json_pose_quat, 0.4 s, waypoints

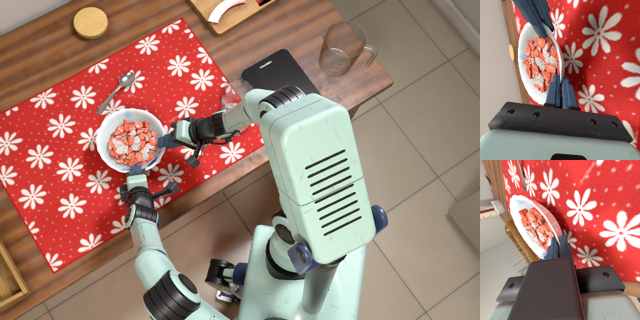R 316 -351 67, 70 12 -71, -69 -13 -71, 6. L 369 -254 67, 28 -70 -66, -23 62 -75, 6. Camera 128 215 1658, -1 -33 -94, -98 -19 8
{"right": {"position": [0.316, -0.351, 0.067], "rotation": [0.292, -0.708, 0.593, -0.249], "gripper": 0.006}, "left": {"position": [0.369, -0.254, 0.067], "rotation": [0.081, -0.168, 0.895, -0.405], "gripper": 0.006}}

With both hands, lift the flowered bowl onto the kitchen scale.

{"right": {"position": [0.272, -0.423, 0.209], "rotation": [0.293, -0.678, 0.620, -0.265], "gripper": 0.000}, "left": {"position": [0.332, -0.331, 0.211], "rotation": [0.063, -0.135, 0.897, -0.417], "gripper": 0.000}}
